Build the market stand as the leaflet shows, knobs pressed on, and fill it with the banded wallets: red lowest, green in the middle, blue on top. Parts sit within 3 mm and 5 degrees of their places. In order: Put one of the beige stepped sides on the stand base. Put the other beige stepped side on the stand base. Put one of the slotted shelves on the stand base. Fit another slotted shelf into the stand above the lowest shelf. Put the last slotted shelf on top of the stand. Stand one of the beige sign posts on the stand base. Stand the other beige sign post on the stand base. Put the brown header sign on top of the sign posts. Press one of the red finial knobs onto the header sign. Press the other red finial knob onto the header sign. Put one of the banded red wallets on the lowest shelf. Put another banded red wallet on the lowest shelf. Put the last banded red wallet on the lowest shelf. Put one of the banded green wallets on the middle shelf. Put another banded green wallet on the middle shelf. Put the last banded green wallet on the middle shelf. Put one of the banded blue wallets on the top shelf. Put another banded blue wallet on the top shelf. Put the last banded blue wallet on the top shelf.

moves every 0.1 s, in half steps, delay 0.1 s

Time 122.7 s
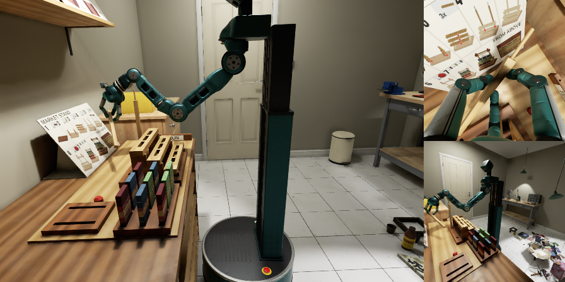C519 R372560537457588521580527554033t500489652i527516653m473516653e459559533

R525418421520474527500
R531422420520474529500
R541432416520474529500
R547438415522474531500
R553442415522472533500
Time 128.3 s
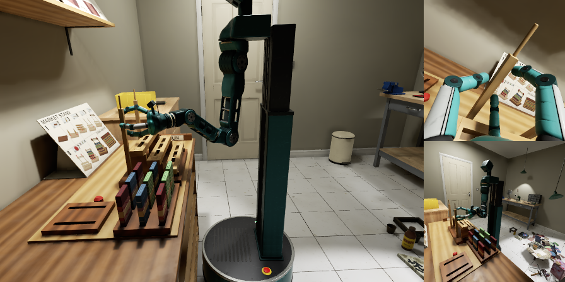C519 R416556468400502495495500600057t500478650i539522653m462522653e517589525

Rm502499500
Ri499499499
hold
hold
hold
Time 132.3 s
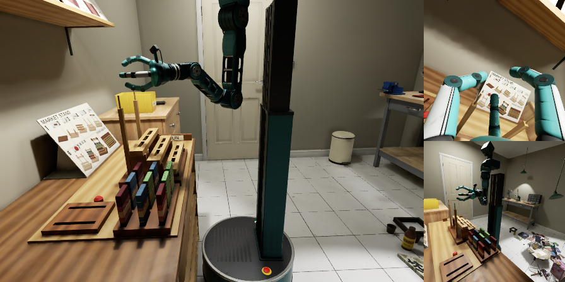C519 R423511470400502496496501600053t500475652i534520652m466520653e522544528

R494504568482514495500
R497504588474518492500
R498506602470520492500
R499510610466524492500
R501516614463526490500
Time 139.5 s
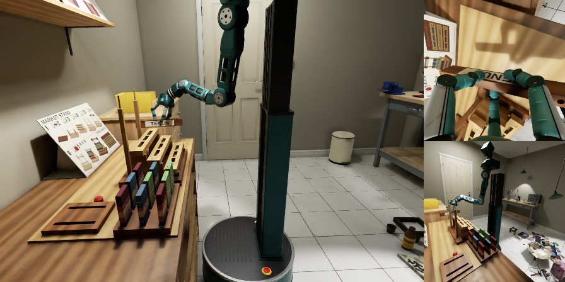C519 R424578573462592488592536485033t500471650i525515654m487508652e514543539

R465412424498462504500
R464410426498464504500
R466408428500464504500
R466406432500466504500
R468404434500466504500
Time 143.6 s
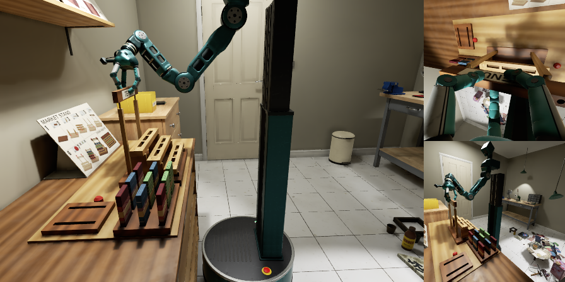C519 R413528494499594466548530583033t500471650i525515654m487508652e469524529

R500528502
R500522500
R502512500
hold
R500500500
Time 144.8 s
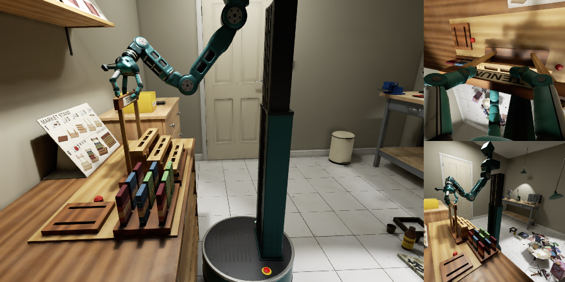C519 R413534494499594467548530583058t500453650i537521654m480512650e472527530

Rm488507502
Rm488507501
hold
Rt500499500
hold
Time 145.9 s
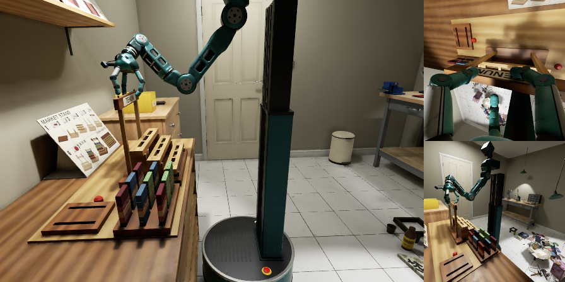C519 R413529494499594466548530583062t500461652i534520652m466520653e470525530

R494464530502506500500t500511497i486492495m514492495
R493472552502508500500t500501500i498499500m502499500
R491482574504512502500t500508498i491495497m510494497
R490490592506516502500t500497501i505503502m496503502
R492498606508518500500t500498501
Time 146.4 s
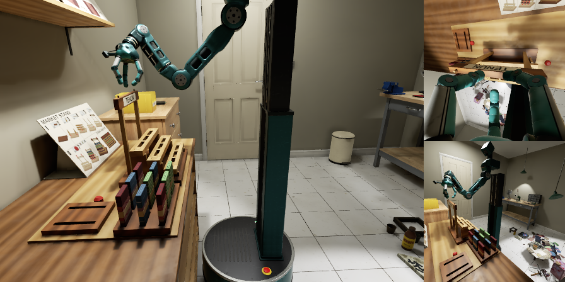C519 R411521505496595469552529580038t500471651i523513651m477513651e466521535

R495508612508518500500
R500524604508518500500
R502538592510518499500
R505556574510516497500
R508574559510514497500
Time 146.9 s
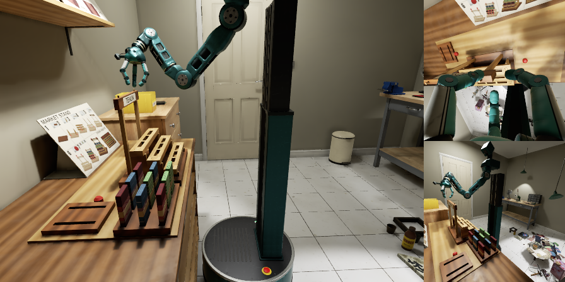C519 R410525533491597476565523572045t500469652i527516652m473515652e469522547

R513592543510512495500
R518604533510512495500
R524610526510512495500
R529612520510512497500
R529612518510512497500
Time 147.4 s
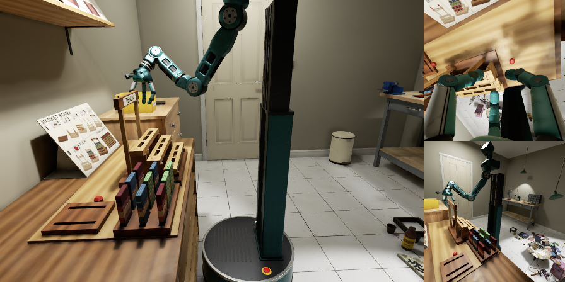C519 R415550545494599486574514565046t500469652i527516652m473515652e483532546

R529612518510512495500
R527612518510512495500
R527612520510512495500
R525604520510512497500
R521596517508510496500
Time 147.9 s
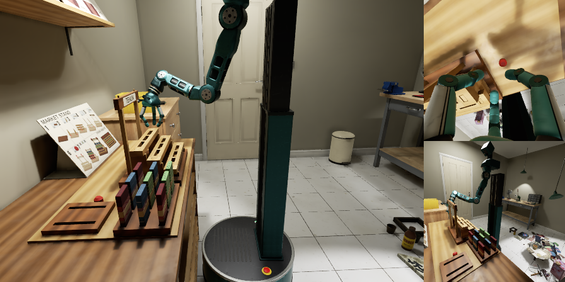C519 R422580550498600495582504558046t500469652i527516652m473515652e498540541

R515580513506506498500
R509566509506504500500
R506550504504504500500
R504534502
R502516500
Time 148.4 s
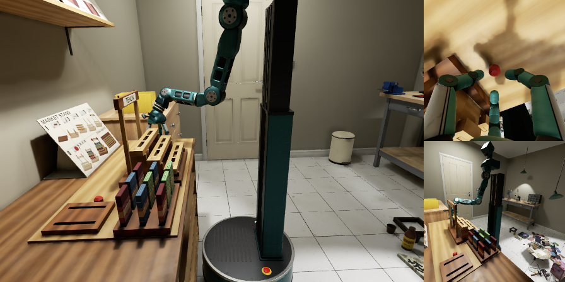C519 R426601553500600500585500553046t500469652i527516652m473515652e503541539

R500506500
hold
hold
R500518500
R498538498
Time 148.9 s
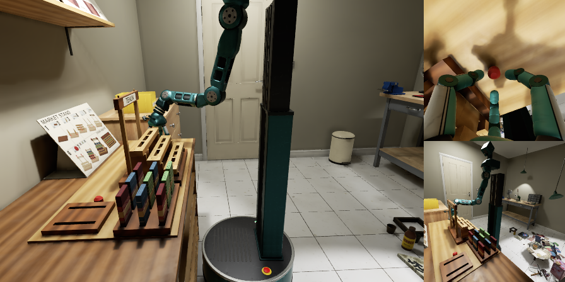C519 R426603553500600501585500552046t500469652i527516652m473515652e503541539

R498542498
R500532500
R500518500
hold
hold
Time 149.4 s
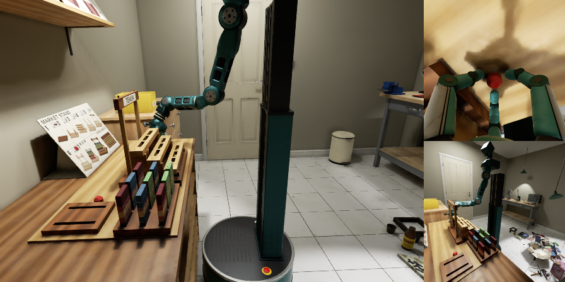C519 R426612553500600501585500552046t500469652i527516652m473515652e502541539

hold
Rt500505500i496498500m504498500
Rt500510500i491495500m509495500
Rt500511500i491495500m510494500
Rt500511500i490494500m510494500
Rt500501499i498499499m502499499
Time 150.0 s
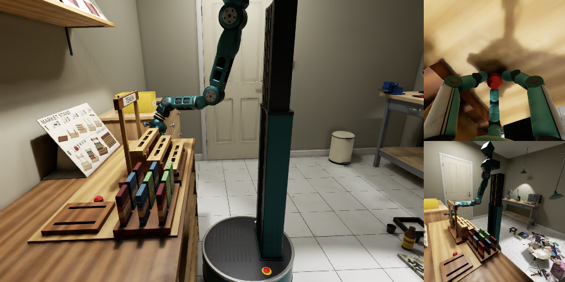C519 R426612553500600501585500552029t500478652i520512652m480511652e502541539

Rt500505497i492495496m508495495
Rt500511494i485491491m515491491
R500500500t500514493i482490490m518490490
Rm517490491
Rt500513494
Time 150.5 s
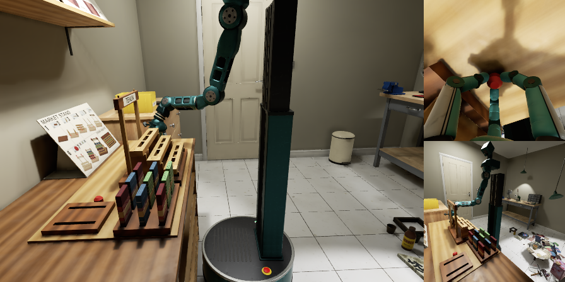C519 R426612553500600501585500552024t500480651i518511651m482510652e502541539

hold
hold
R500476500
R498452500
R492432498500498500500
R484416495500496500500
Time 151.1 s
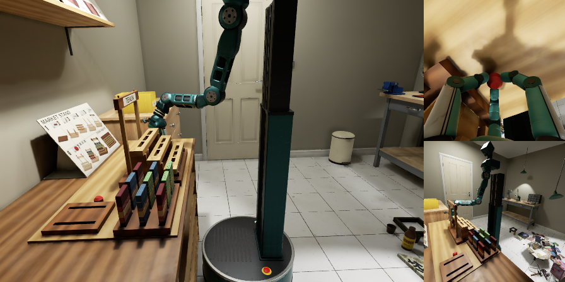C519 R426605553500600501585500552024t500480651i518511651m482510652e503541539

R473402490500494502500
R463394488500492502500
R457390485500490502500
R453388483500490502500
R451388481500490502500
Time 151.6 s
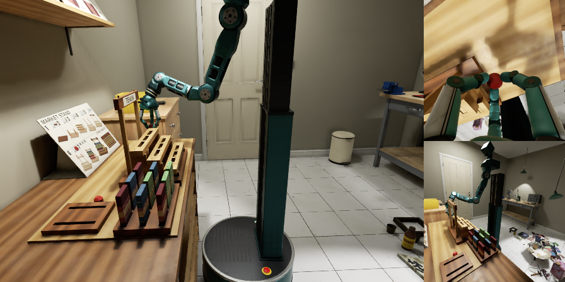C519 R417577550497600501581502558024t500480651i518511651m482510652e495539540

R451390481500490502500
R455390477500492502500
R457388475502492504500
R460390469502492504500
R462394462502492504500
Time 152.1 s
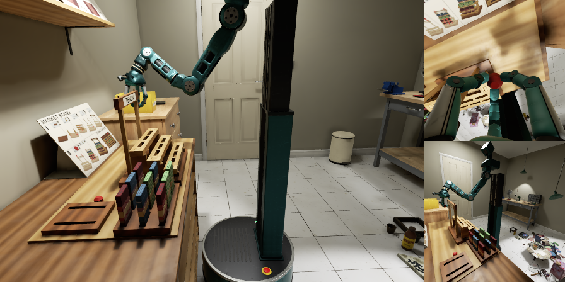C519 R405547544494600502576504565024t500480651i518511651m482510652e477529542

R469406450502492504500
R476424440502492504500
R482446427500490502500
R487466415498490502500
R494482397498490502500
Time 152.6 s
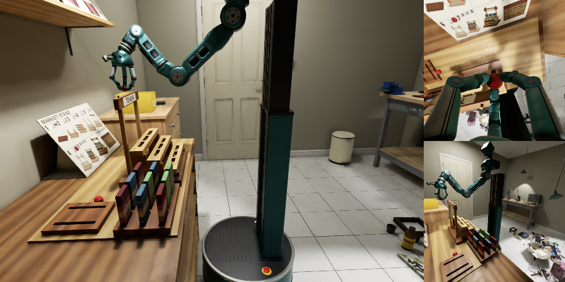C519 R397527528491600502570505571024t500480651i518511651m482510652e462517537

R503490386498488502500
R513492381498486500500
R523488381498486498500
R531480384498484496500
R535472390500482494500
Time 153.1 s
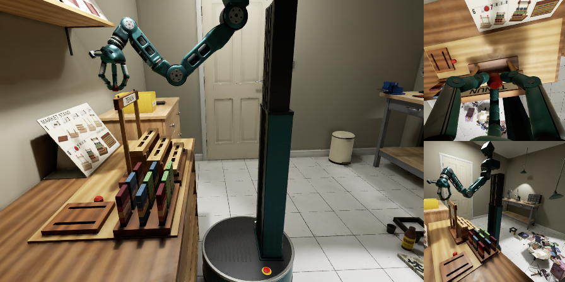C519 R400523497491600500561506579024t500480651i518511651m482510652e461515521

R538470400500484492500
R540470410500486492500
R539478426500488494500
R534486442500490494500
R525500459500492496500
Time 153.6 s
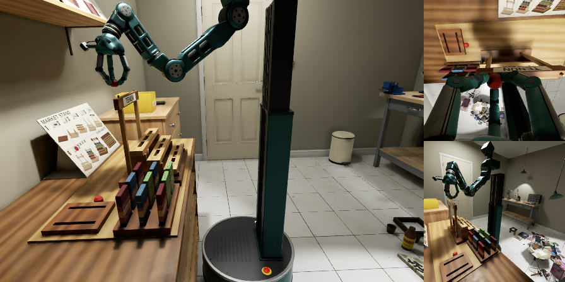C519 R411517473497600500550502586024t500480651i518511651m482510652e460510506

R516512475500494496500
R509524491
R502528498
hold
R500506500
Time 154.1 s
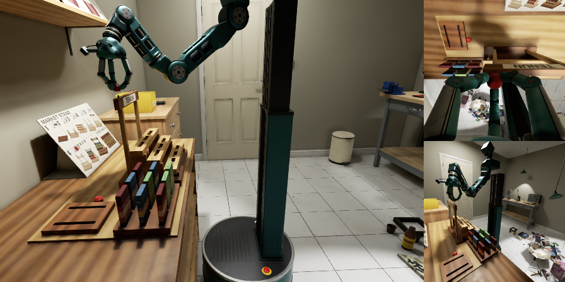C519 R414521468500600500548500588024t500480651i518511651m482510652e463511503

R500500500
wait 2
R500504502
R500510502502500500500
R500510500
R502506500
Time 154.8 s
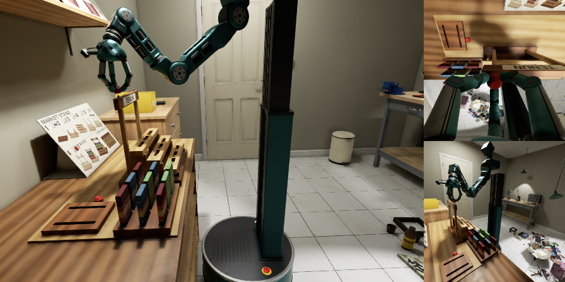C519 R414523469499600501548499588024t500480651i518511651m482510652e464512503

R502506500
R500508500
R500510500i484489491m516490491
R500510500
R500510500
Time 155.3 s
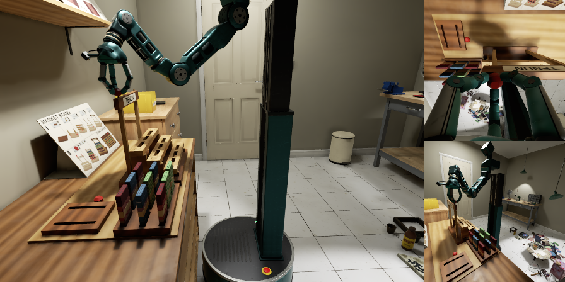C519 R414525469499600501548499588024t500480651i518511651m482510651e465513503

R500512500
R500512500
R500512500
R500514500i484489491m516490491
R500514502i484489491m515490491
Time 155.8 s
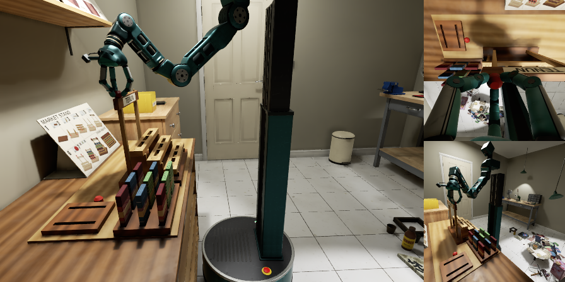C519 R414527468499600501548500588024t500480651i518510651m483510651e466515504

Ri484489491m515490491
R498516500i484489491m515490491
Ri484489491m515490492
R498502498500500500500i484489491m515490492
R500502500i484489491m515490492
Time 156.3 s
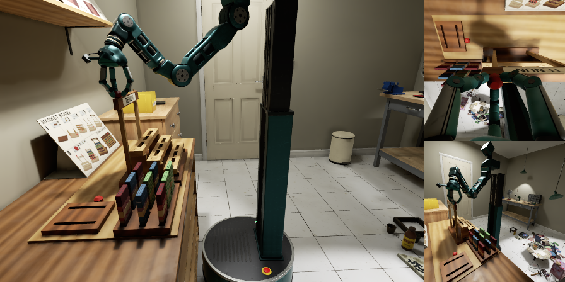C519 R414527468498600500547500588024t500480651i518510651m482510651e466515504

Ri484489491m515489492
Ri484489491m515489492
Ri484489491m515489492
Ri484489491m515489492
Ri484489491m515489492
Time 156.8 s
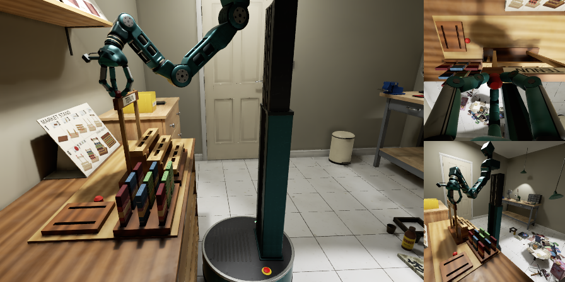C519 R414527468498600500547501588024t500480651i518510651m482510651e466515504

Ri484489491m515489492
R500500500502500498500i484489491m515489492
R502498500i484489491m515489492
R500494500t500512495i485490492m514490493
R500492500t500508497i490492495m510492496
R500492500i490492495m510492496
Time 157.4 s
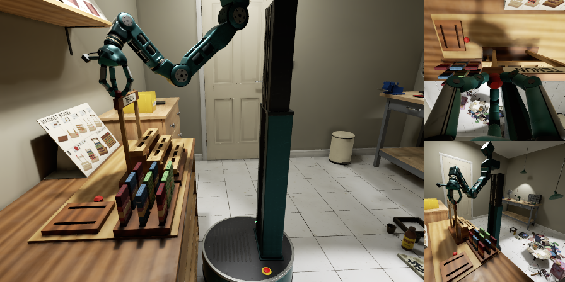C519 R414526468499600501547499588024t500480651i518511651m482510651e466515503

Ri490492494m510492495
Ri489492494m510492494
Ri489492494m510492494
Ri489492494m510492494
R500500500i490492494m509492495
R500504502i490492494m509492495
R500506502i490492494m509492495
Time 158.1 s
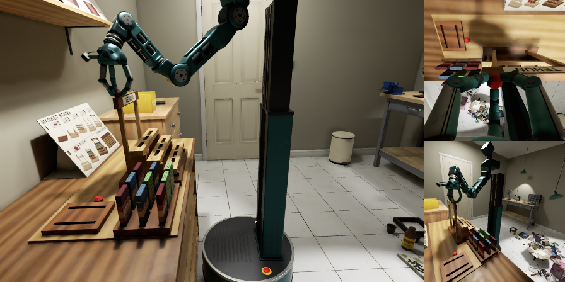C519 R414526468499600501547500588025t500480652i518511651m482510652e465514503

R500504500i490492494m509492495
R502502500t500509496i490492494m509492495
R502502500i490492495m509492495
Ri490492495m509492495
Ri490492495m509492495
Rt500501499i497497498m502498499
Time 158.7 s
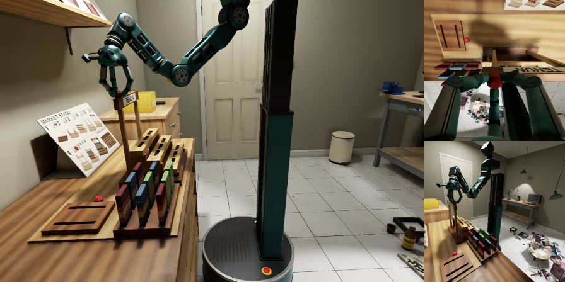C519 R414526469499600501547500588025t500480652i519511651m482510652e466515504

Rt500494498i504502499m496502499
Rt500495498
Rt500495498i504502499m496502499
Rt500493501i506504500m494504500
Rt500495503i505503502m494503502
hold
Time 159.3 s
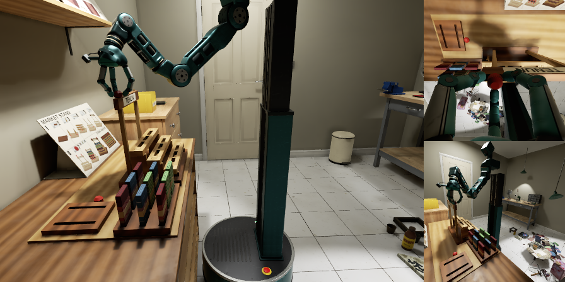C519 R414527468499600501547500588038t500472650i524514650m477513651e466515504

hold
hold
hold
R500482500
R500464500
R496460498496502504500
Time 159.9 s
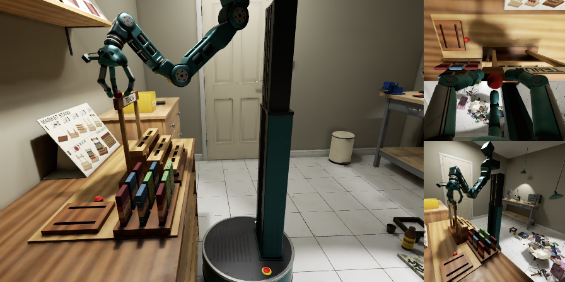C519 R414525469499600501548500588046t500469652i527516652m473516652e465514503

R492468494494502508500
R489478487489502513500
R487484483483504521500
R483486481476506527500
R481488481474506530500
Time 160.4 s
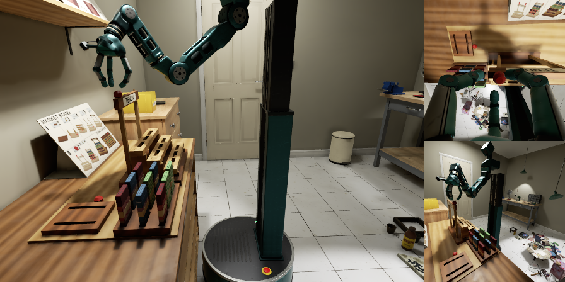C519 R411518466489599493549512586046t500469652i527516652m473516652e465513503

R483492485472508534500
R485494487468510536500
R489494491468510536500
R492492494472510532500
R496486496476508527500
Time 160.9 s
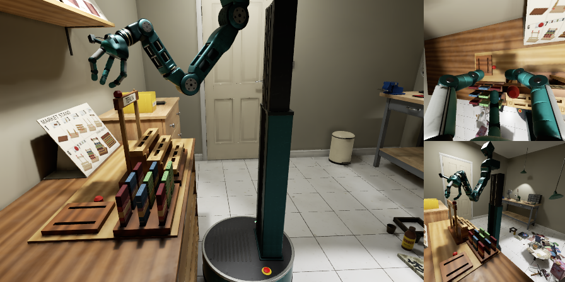C519 R406515461458585470546549574046t500469652i527516652m473516652e476526509

R496484496481506521500
R496490498487504515500
R498498498491504511500
hold
hold
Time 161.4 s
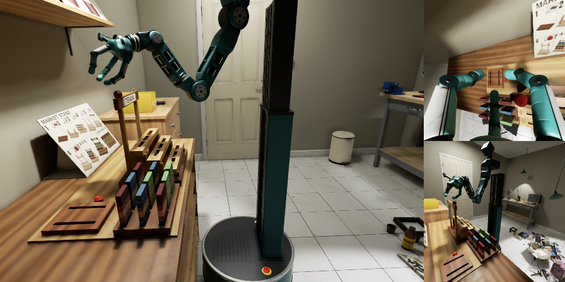C519 R404512460442571460539567563046t500469652i527516652m473516652e485532512

hold
hold
B500500496
B500500489
B500500481
B500500473
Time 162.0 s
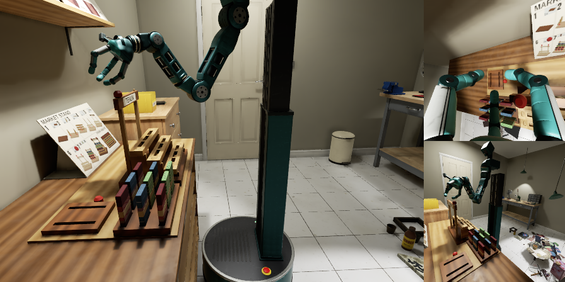C519 R404512461441570461539568562046t500469652i527516652m473516652e485533513

R500500504 B500500466
B500500459
B499500452
B499500446
R500500502 B500500440
